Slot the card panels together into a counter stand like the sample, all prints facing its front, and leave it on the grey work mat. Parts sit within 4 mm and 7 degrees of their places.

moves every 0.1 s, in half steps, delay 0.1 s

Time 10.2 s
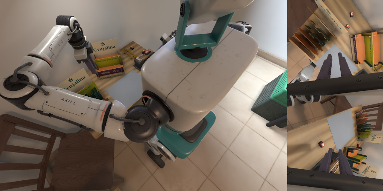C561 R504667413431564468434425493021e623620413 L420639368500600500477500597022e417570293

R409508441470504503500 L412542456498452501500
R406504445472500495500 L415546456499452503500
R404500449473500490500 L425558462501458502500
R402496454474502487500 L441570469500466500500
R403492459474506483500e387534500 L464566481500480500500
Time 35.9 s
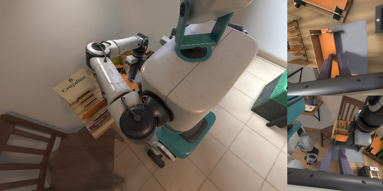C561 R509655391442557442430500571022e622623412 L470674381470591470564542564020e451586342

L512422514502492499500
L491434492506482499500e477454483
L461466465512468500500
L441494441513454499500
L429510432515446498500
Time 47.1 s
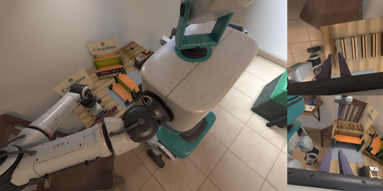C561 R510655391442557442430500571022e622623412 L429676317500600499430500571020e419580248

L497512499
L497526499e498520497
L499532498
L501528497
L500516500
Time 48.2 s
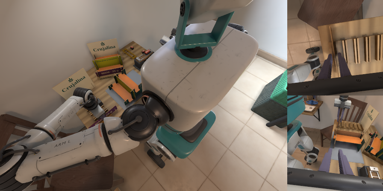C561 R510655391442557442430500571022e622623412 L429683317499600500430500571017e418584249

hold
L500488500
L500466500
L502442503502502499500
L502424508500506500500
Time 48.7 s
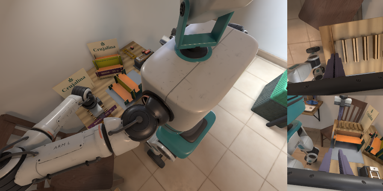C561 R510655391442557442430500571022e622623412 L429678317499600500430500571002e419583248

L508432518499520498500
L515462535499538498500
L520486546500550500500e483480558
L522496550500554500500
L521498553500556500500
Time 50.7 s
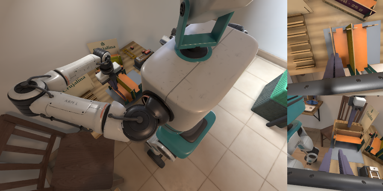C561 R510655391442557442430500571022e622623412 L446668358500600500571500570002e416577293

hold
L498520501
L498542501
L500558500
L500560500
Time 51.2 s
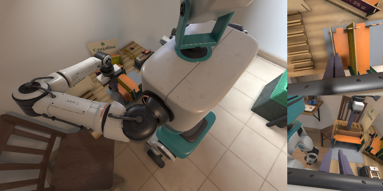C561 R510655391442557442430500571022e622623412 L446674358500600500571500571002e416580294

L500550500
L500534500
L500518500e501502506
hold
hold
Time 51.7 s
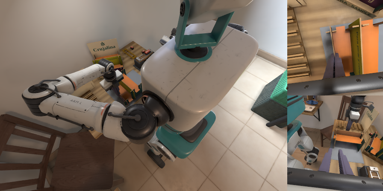C561 R510655391442557442430500571022e622623412 L446684358500600500571500571002e416586297

L500500500500500500520
hold
hold
hold
hold
hold
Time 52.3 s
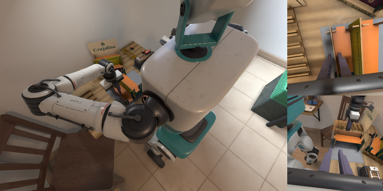C561 R510655391442557442430500571022e622623412 L446684358500600500571500571022e417585297

L500496500
L500478500
L498456501
L489438501500492500500
L477430500500484500500
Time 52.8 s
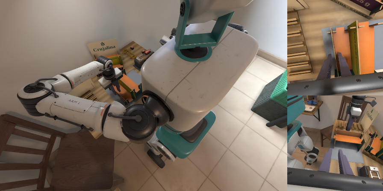C561 R510655391442557442430500571022e622623412 L446678358500600500570500571022e416583296

L454438501499468498500
L435450503499452498500
L426454503500444500500
L424454504500444500500
L424454504498444501500
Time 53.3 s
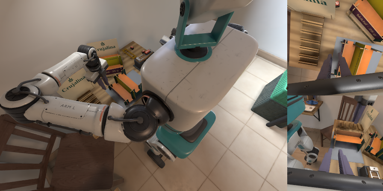C561 R510655391442557442430500571022e622623412 L430662359500600501537499593022e415576288

L422452505498444501500e503476494
L422452505500444500500
L421454503500444500500
L421454503500444500500
L424454504501444502500
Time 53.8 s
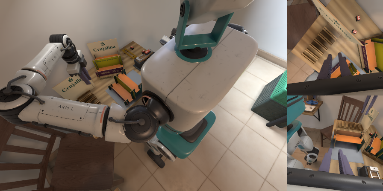C561 R510655391442557442430500571022e622623412 L409649360501600500484500599022e416571286

L424452504499446503500
L424454504498446501500
L430464506500448500500
L436480504501454502500
L457508502501468502500
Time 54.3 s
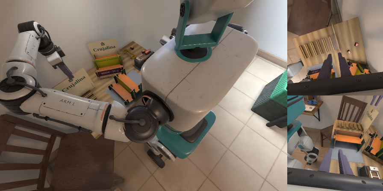C561 R510655391442557442430500571022e622623412 L389637361501600500438500578022e417568291

L479528500499484503500
L491524500
hold
hold
hold
L500516500
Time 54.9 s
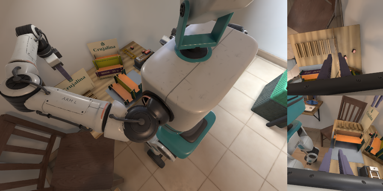C561 R510655391442557442430500571022e622623412 L384641362500600500429500571022e417571294

L500532500
L499538498
L499534498e498508504
L500520500
hold
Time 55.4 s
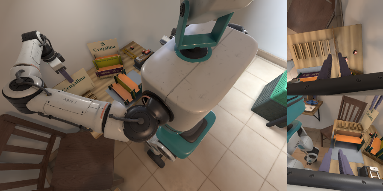C561 R510655391442557442430500571022e622623412 L384649361500600500429500571022e417573294

L500502500
hold
L500500500
hold
L500498500500500500478
hold
L500500500
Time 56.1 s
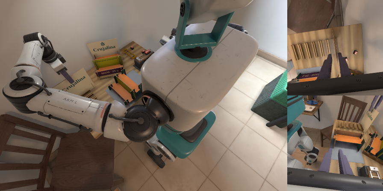C561 R510655391442557442430500571022e622623412 L384649361500600500429500571022e417573294

hold
hold
hold
L500490500
L500468500
L505444501500502500500
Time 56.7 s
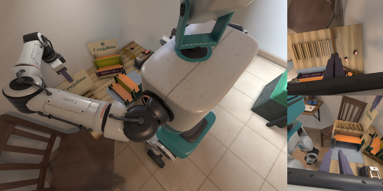C561 R510655391442557442430500571022e622623412 L384649361500600500429500571002e417573294

L514426504500508500500
L533422509499518498500
L556426514499530498500
L572430517500538500500
L576434516500540500500
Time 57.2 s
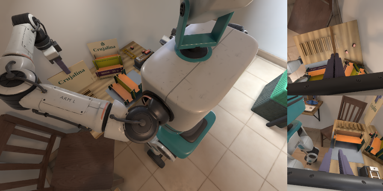C561 R510655391442557442430500571022e622623412 L391630363500600500440500580002e418565293

L582444518499542498500
L591462522499548498500e512472509
L598480522499552498500
L600494521499552498500
L599502524499552498500
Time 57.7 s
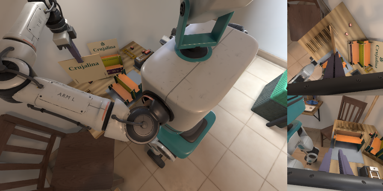C561 R510655391442557442430500571022e622623412 L415617369500600500479500598002e421557294

L599504524500552500500
L601504523502554499500
L601502523501554497500
L601504523499552498500e522490543
L601504523499552498500
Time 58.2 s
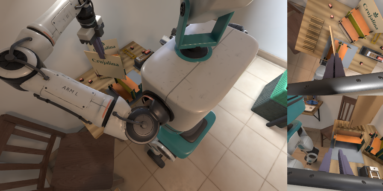C561 R510655391442557442430500571022e622623412 L443618375500600500530500595002e424556302

L596502523500550500500
L588502521502546499500
L566512515501536497500
L537524509499522498500
L516524504
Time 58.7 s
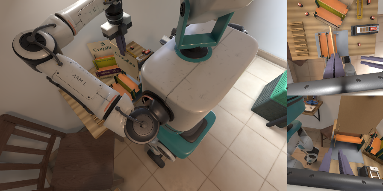C561 R510655391442557442430500571022e622623412 L467619380500600500568500573002e431555315

L505512501502502499500
hold
hold
hold
L500518500
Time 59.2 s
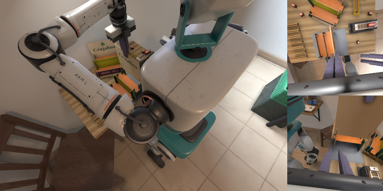C561 R510655391442557442430500571022e622623412 L469622381501600500571499570002e431557316

L500536500498500501500
L500552500
L501560502e497518506
L500564500e494524506
L500562500e494528506
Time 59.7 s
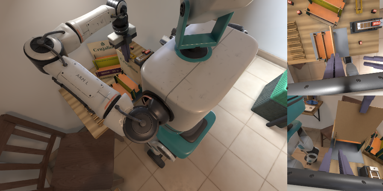C561 R510655391442557442430500571022e622623412 L470633381500600499571500570002e430561317

L498562501
L500558500
L500544500
L500530500
L500514500
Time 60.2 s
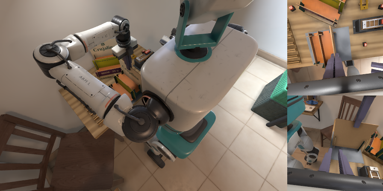C561 R510655391442557442430500571022e622623412 L469649381500600500571500570002e429568319

hold
hold
L499500498500500500540
L499500498500500500540
L500500500500500500540
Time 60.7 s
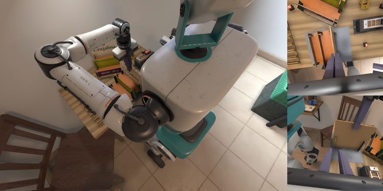C561 R510655391442557442430500571022e622623412 L469651381500600500571500570002e429569319

L500500500500500500540
L500500500500500500540
L500500500500498500522
hold
L500500500500500500500
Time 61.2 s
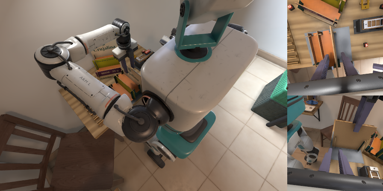C561 R510655391442557442430500571022e622623412 L469651381500600500570500571042e429569319

L500498500
L500482500
L500462500
L500440496
L501428486
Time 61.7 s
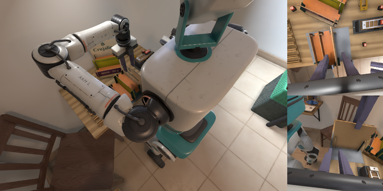C561 R510655391442557442430500571022e622623412 L469645381500600500571500571045e429567319

L500438456
L499456429
L500468415e477472435
L500472415
L501478433
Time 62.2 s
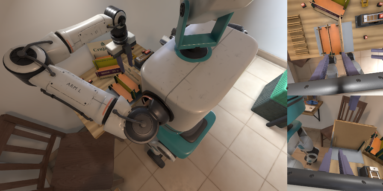C561 R510655391442557442430500571022e622623412 L469631365500600501571500571045e425559307

L501484453
L500492477
L500498493
hold
hold
L500502500
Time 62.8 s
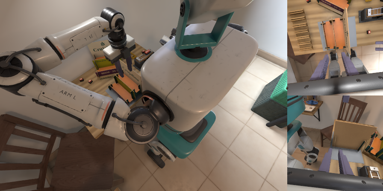C561 R510655391442557442430500571022e622623412 L469628356500600500571500571045e422557298

hold
hold
hold
hold
hold
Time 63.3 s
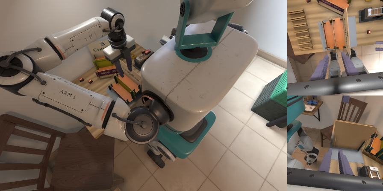C561 R510655391442557442430500571022e622623412 L469628356500600500571500571045e422557298

hold
hold
hold
hold
hold
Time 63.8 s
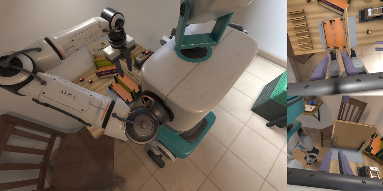C561 R510655391442557442430500571022e622623412 L469628356500600500571500571045e422557298

done
